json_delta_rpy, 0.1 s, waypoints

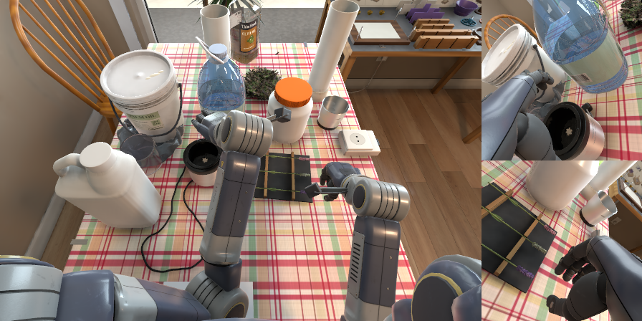R 377 -235 80, 2 -1 -100, 100 -8 2, 29, tips 15 24 125, 21 69 126, 4 68 125, -12 68 122, -27 70 109. L 461 46 175, 9 6 -99, -87 -48 -11, 96, tips 15 32 111, 21 -126 111, 4 -126 112, -13 -126 108, -29 -121 88. Base. Head 0 57. Camera 102 -1 657, 54 0 -84, 0 -100 0

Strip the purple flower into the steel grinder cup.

{"right": {"position": {"x": 13.8, "y": 28.7, "z": -17.7}, "rotation": {"roll": 0.1, "pitch": 0.0, "yaw": 0.0}, "grip": 0.28, "thumb": {"thumb_x": 0.0, "thumb_y": 0.3, "thumb_z": 0.0}, "index": {"index_x": 0.0, "index_y": -2.0, "index_z": 0.0}, "middle": {"middle_x": 0.0, "middle_y": -1.0, "middle_z": 0.0}, "ring": {"ring_x": 0.0, "ring_y": -1.1, "ring_z": 0.0}, "little": {"little_x": 0.1, "little_y": -2.0, "little_z": 0.0}}, "left": {"position": {"x": 10.3, "y": 28.0, "z": -16.5}, "rotation": {"roll": 0.9, "pitch": -1.5, "yaw": 8.0}, "thumb": {"thumb_x": 0.0, "thumb_y": 0.4, "thumb_z": -0.3}, "index": {"index_x": -0.1, "index_y": -0.2, "index_z": -0.1}, "middle": {"middle_x": 0.0, "middle_y": -0.2, "middle_z": -0.1}, "ring": {"ring_x": -0.1, "ring_y": 0.0, "ring_z": 0.1}, "little": {"little_x": 0.2, "little_y": -0.2, "little_z": -0.1}}, "head": {"pan": -0.2, "tilt": -0.1}}
